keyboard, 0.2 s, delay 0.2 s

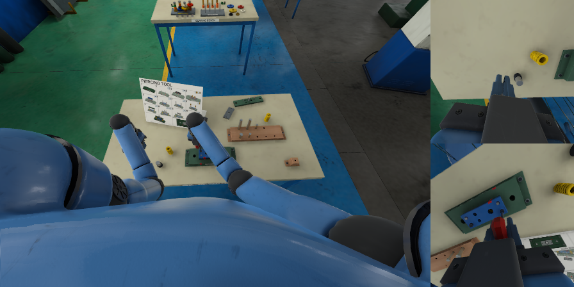R -89 726 378, 0 100 -1, -98 0 21, 21. L -414 730 373, 0 100 0, 98 0 -18, 5. Base. Camera 875, 0 88 47, 100 0 0

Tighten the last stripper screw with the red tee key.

R> f5 x13 L> z2
